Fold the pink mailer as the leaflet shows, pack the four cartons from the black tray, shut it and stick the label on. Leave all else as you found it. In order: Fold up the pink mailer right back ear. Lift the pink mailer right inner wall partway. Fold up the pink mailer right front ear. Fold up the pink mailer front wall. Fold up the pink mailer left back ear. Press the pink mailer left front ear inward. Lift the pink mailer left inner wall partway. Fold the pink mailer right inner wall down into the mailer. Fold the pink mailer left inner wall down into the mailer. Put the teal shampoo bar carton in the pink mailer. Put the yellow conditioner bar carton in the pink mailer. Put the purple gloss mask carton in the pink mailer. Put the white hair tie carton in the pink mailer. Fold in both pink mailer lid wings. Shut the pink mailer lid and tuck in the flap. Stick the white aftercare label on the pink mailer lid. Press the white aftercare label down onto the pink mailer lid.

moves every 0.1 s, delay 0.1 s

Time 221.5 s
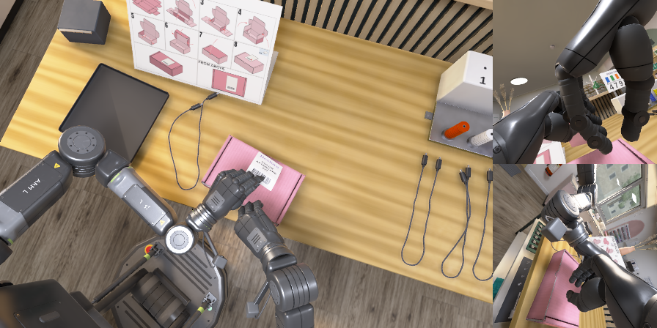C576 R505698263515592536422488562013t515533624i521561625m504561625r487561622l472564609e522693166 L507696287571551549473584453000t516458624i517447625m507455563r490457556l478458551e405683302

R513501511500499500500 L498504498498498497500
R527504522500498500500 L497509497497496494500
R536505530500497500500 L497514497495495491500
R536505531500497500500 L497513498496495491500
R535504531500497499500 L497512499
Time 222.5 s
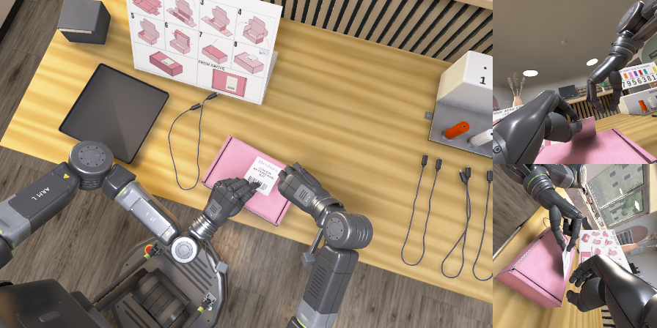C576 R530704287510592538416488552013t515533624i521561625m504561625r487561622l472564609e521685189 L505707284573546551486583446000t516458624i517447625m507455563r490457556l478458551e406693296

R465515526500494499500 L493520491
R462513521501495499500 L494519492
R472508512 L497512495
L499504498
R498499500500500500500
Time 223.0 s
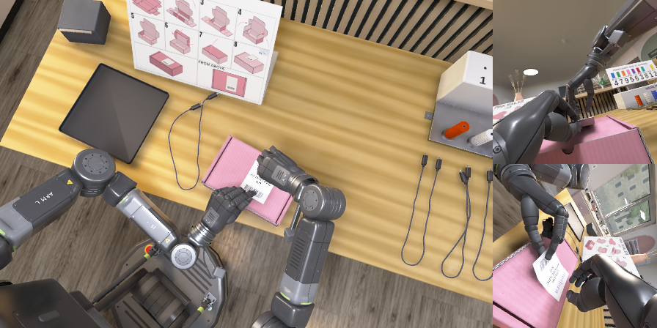C576 R517710298508592539411489545013t515533624i521561625m504561625r487561622l472564609e515686200 L503715281573546551486583446000t516458624i517447625m507455563r490457556l478458551e405697292

hold
hold
R497509497501499501500 Lt504482492i503520490m500500501r500500501l501501501
R495519495501499502500 Lt506469484i507532481
R496523495 Lt507463478i508537475
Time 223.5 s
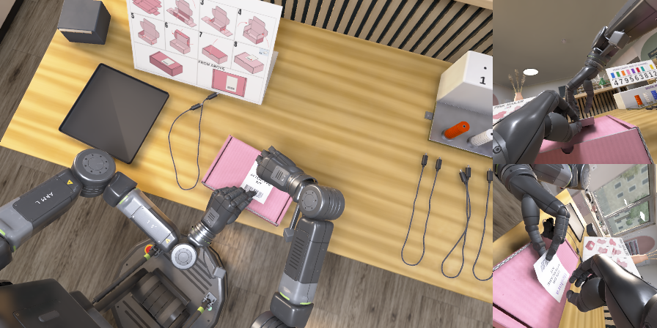C576 R517711298507592539411488544013t515533624i521561625m504561625r487561622l472564609e514686200 L503716281573546551486583446000t516458624i517448625m507455563r490457556l478458551e405698292

R498516498 L499499499l500499500
R499510499 Lm500500499r500500499
R498508500t501499501 L499499500499500500500t505472485i506529483
Rt502498501 L500498502491500504500t502490496i502511496m500500499r500500499l500501500e500495505
L501496505483500509500t500501500i500499500m500500501r500500501
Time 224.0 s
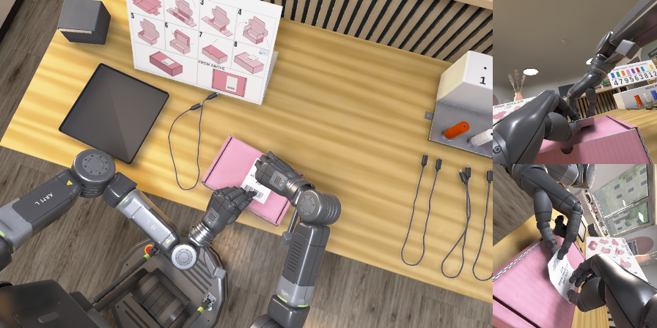C576 R516717296506591540411487544011t513535623i521561625m504561625r487561622l472564609e513690198 L503716280573547550485582445000t515457623i517448625m507455563r490457556l478458551e405697292

Rt503497501i500499500 L502495507478500512500t500502500i500499500m500500501
L502496508477500513500t500502500i500498500
Rt504496502 L502497508477500513500t500502500e498491508
Rt505496502 L501498507479500512500t500507500i499494499m500501501r500500501l501500501e500490508
L500499503486500508500t499511501i499492500m500501505r500500503l501502503
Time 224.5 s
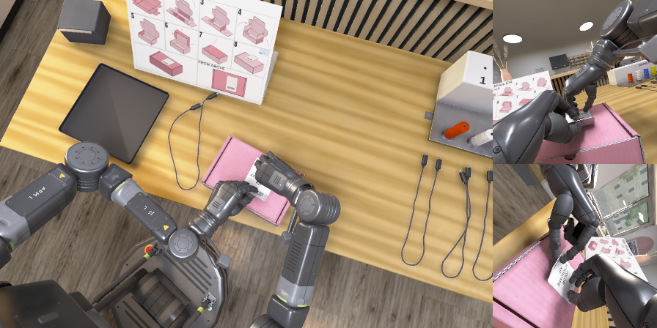C576 R516717296506591540411487544012t513534624i521560625m504561625r487561622l472564609e513690199 L504715282562572531473557422000t516459623i517446625m507455564r490457557l478459551e404694296

Rt506496501 L498500500t499512501m500500504r500500504l501501505
L497500497t498509501i499496501m500500504r500502505l500501503
Rt507496501 L496499495t499506500r500501503l500500502
Rt506495502 L495498493m500500502r500500502l500500502
Rt506495502 L493497492m500500502r500500502
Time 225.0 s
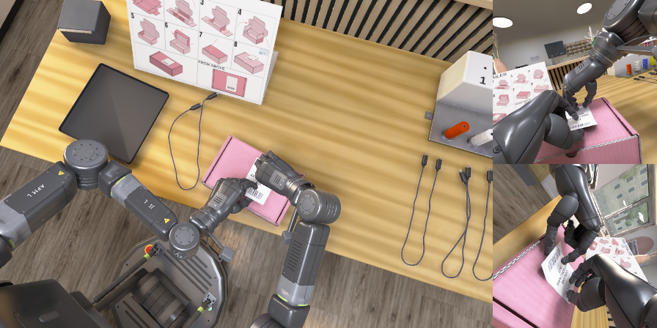C576 R516717297506591540411487544012t515534624i521560625m504561625r487561622l472564609e513690199 L503716282556580522469545416009t515471624i515437625m507456569r490459563l478461556e404693297

L491497489m500500502r500500502
Rt505493502 L490497487m500500502l501500502
L493498490t500500501m499500502r500501501
Rt504492502 Lt501497500m499500502r500501501
Rt504492502 Lt501496500r500501501l500500501
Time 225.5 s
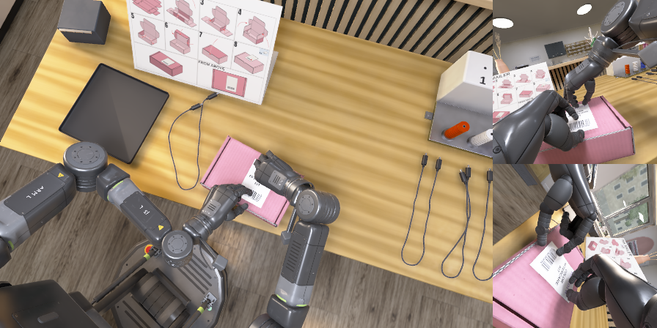C576 R515717297506591540411487544011t516535624i521560625m504561625r487561622l472564609e513690199 L500715278556580522469545416011t514473624i515437625m506456572r490459565l479461559e403694296

Lm500500502
Rt504491502
hold
Rt504490502
L501500501
Rt503490502
L501500501
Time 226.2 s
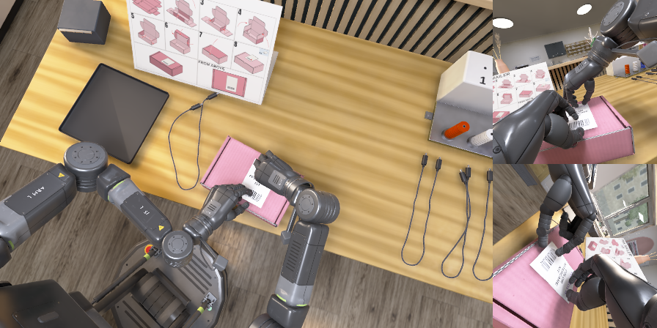C576 R515717297506591540411487544012t516534624i521560625m504561625r487561622l472564609e513690199 L500715278556580522469545416008t515469624i515437625m506456575r490460566l479461560e404694296

Rt503490502
hold
Rt503489502
R501507500 L492496505
R501505499 L476489512e479493515
R501503499t503489502 L463487522e464490523
L459490530e455489525
Rt503489502 L463499536e452490521
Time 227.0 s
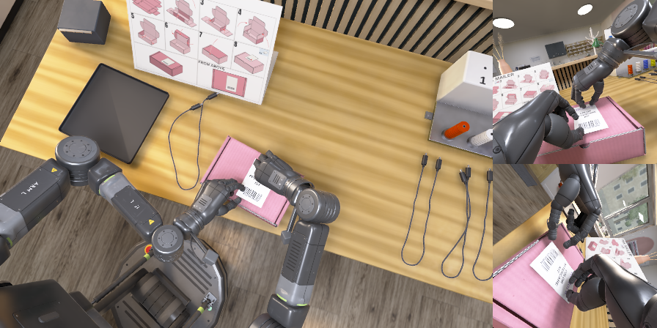C576 R515717297506592540411487544012t515534624i521560625m504561625r487561622l472564609e513690199 L493712282556580522469545416008t515469624i515437625m506456575r490460566l479461560e397692300

L469506540e452490517
L479513533e462493510
Rt502490502 L490517518e479500503
R499504492 L498515504
R492504481t502491502 L501509499
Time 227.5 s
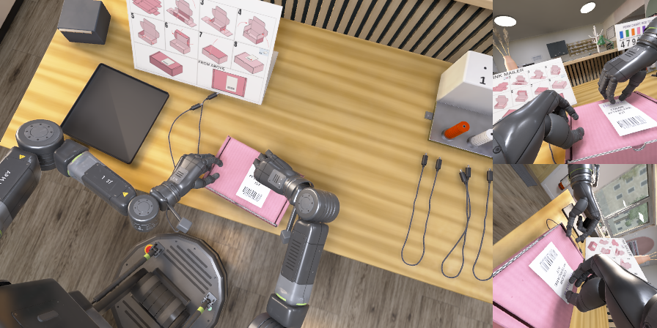C576 R515717297506592540411487544014t516532624i521560625m504561625r487561622l472564609e513689199 L480716298557580522469545416008t515469624i515437625m506456575r490460566l479461560e378689308

R487504471
R483504467t504496501
R482504467t506499500 Lt498505502
R481503468t506501500
R480503476t507503500 Lt498507502
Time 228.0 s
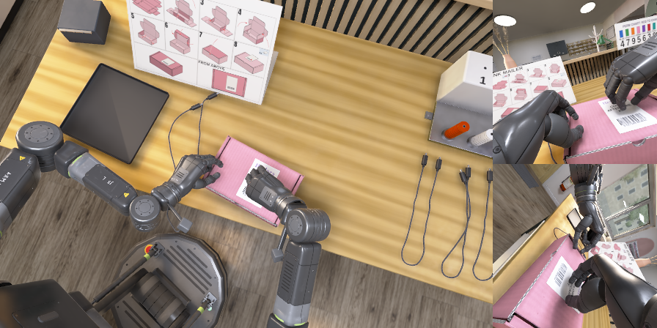C576 R510717287506591540411487544021t512525626i521560625m504561625r487561622l472564609e515696187 L480718298557579522469545416004t516466623i515437625m506456575r490460566l479461560e378690307

R478503492t507505500
R484503510t508508499 Lt498508502
R495502523t509513498 Lt498509502
R507503532t509521497 Lt498510502
R512506537t503527496 Lt498511502
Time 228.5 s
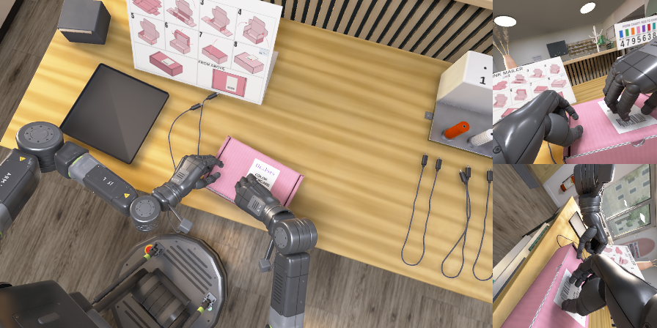C576 R504716283507592539411488544033t518513627i521560625m504561625r487561622l472564609e514698185 L481717297557579522469545416003t515465624i515437625m506456575r490460566l479461560e378690307

R514506538t502525495 Lt499512502
R515505537t500522495 Lt499513502
R511504528t499517495
R505503517 Lt500514502
Rt496509497 Lt500514502
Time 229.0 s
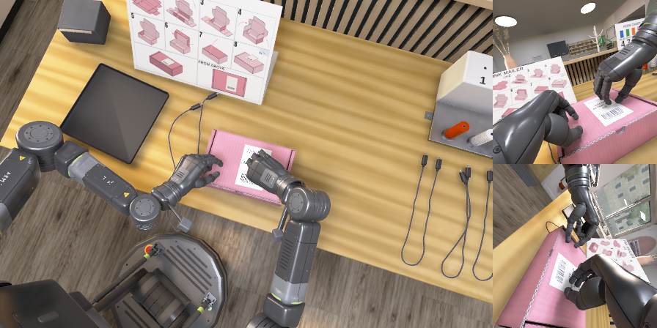C576 R511717298506592539411488544009t521537623i521560625m504561625r487561622l472564609e512690200 L480717298557579522469545416004t514466624i515437625m506456575r490460566l479461560e377690307

Rt495507498 Lt501515502
Rt495505499
R497500502t496504499i500501500 L500502498t501515502
R498493501t498503499 L500496498t500515502
R499484500t499502499 L499488499t500515502
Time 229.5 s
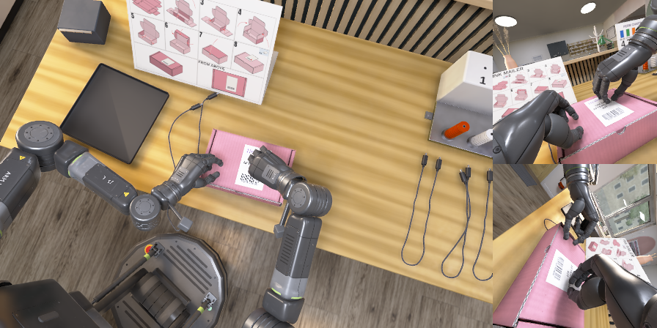C576 R512717300506592539411487544007t516539623i521559625m504561625r487561622l472564609e511690202 L480717298557579522469545416005t515467624i515437625m506456575r490460566l479461560e377690307

R505471494t500496501 L494478505t499512502
R512463486t501493502 L487472513t499502501e486482510
R521464477t501493502 L480474521t500491499e475479512
R527469472e519486482 L476481526t500488499e467479510
R532477468 L473489529e461482507
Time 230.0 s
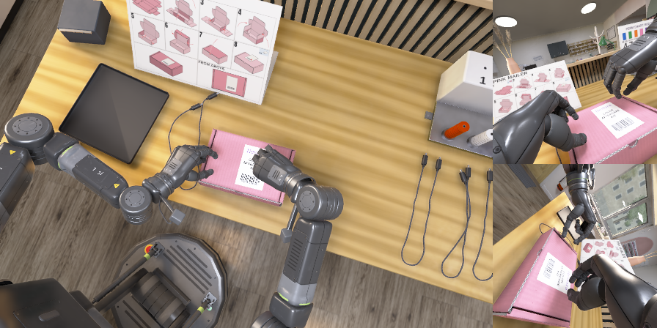C576 R515705296506592540411487544011t515535624i521561625m504561625r487561622l472564609e515686199 L476708303556580522469545416017t515479626i515437625m506456575r490460566l479461560e373684311

R533480468 L474492529t500495499e462483504
R533485466t500499500 L483496519
R532487468 L492497508
R522491478
R510496490
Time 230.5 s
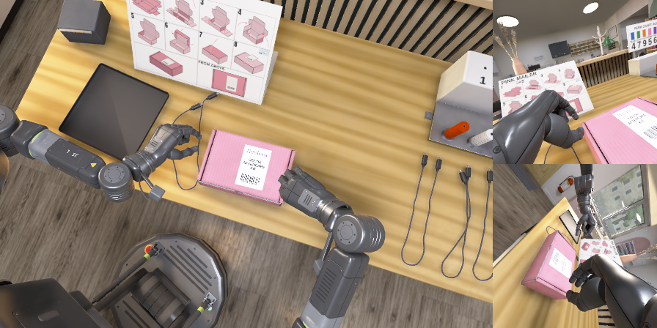C576 R529697282506592540411487544013t515533624i521561625m504561625r487561622l472564609e523681189 L467705314556580522469545416007t515469624i515437625m506456575r490460566l479461560e359678313

hold
hold
hold
hold
hold
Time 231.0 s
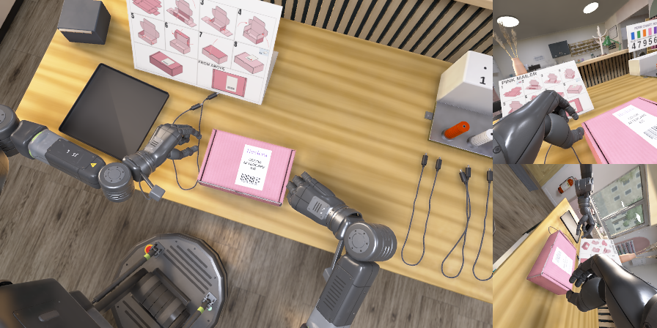C576 R533696278506592539411487544013t515533624i521561625m504561625r487561622l472564609e524680187 L467705314556580522469545416007t515469624i515437625m506456575r490460566l479461560e359678313

R498499499 L500499498
hold
L499499498
hold
hold
hold
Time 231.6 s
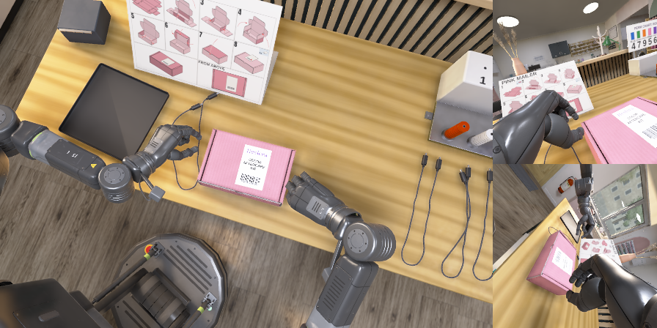C576 R533696278506592539411487544013t515533624i521561625m504561625r487561622l472564609e523681187 L467705313556580522469545416007t515469624i515437625m506456575r490460566l479461560e359678313

R484505506
R468512513
R457518517
R458519517
R460521516
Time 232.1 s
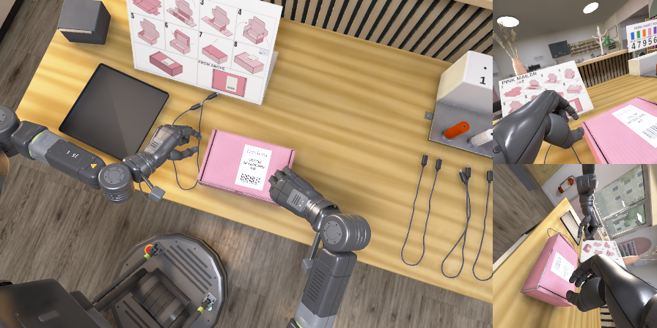C576 R524700282506592539411487544013t515533624i521561625m504561625r487561622l472564609e521685189 L467705313556580522469545416007t515469624i515437625m506456575r490460566l479461560e359678313

R461524515
R464529513
R468531510
R480526506
R492517502
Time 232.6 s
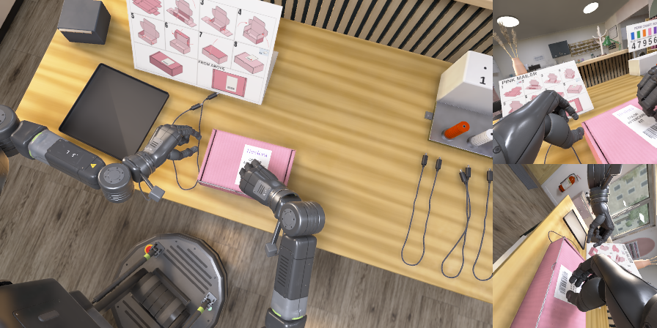C576 R505714290506592539411487544013t515533624i521561625m504561625r487561622l472564609e514694191 L467705313556580522469545416007t515469624i515437625m506456575r490460566l479461560e359678313

R499510499
R500506498
R500503499
R500503499
hold
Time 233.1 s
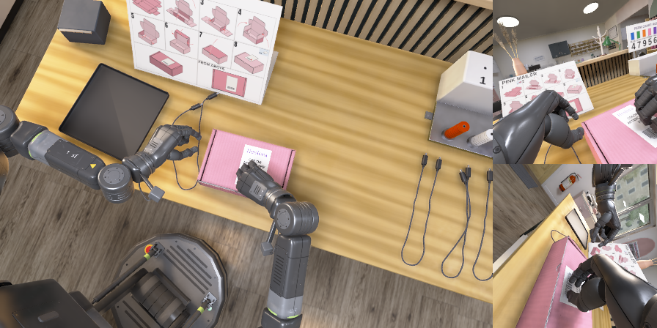C576 R504717291506592540411487544013t514533624i521561625m504561625r487561622l472564609e513696191 L467705313556580522469545416007t515469624i515437625m506456575r490460566l479461560e359678313

hold
R500494500t502499501
R502484499
R510468496
R520457491
R532458485t500500499
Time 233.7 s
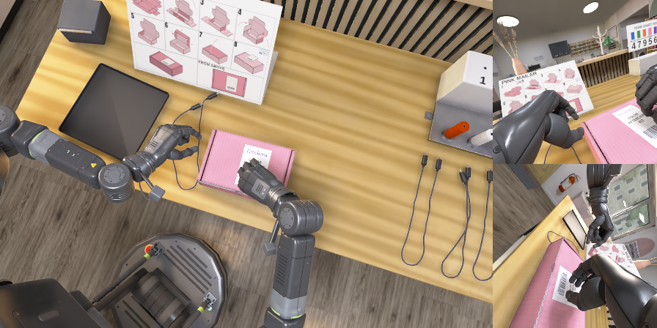C576 R506710290506592539411487544014t516532625i521561625m504561625r487561622l472564609e514694192 L467705314556580522469545416007t515469624i515437625m506456575r490460566l479461560e359678313

R542465481
R548473479
R547478480t499500500
R531487487
R514494494
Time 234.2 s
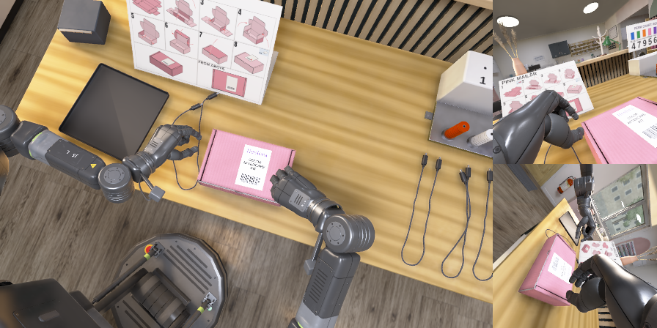C576 R524697282505592540411487544014t516532624i521561625m504561625r487561622l472564609e521684189 L467705313556580522469545416007t515469624i515437625m506456575r490460566l479461560e359678313

hold
R499499499
hold
hold
hold
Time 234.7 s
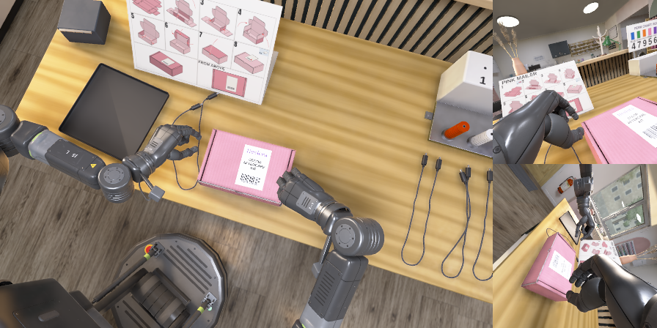C576 R528695281506592539411487544014t515532624i521561625m504561625r487561622l472564609e522682189 L467705313556580522469545416007t515469624i515437625m506456575r490460566l479461560e359678313

hold
hold
hold
hold
hold
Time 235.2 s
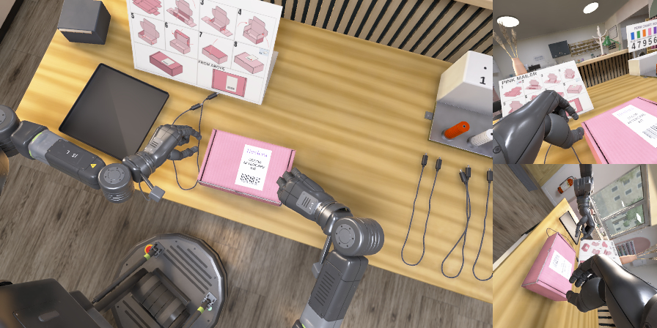C576 R528696281506592539411487544014t515532624i521561625m504561625r487561622l472564609e522682189 L467705313556580522469545416007t515469624i515437625m506456575r490460566l479461560e359678313

done
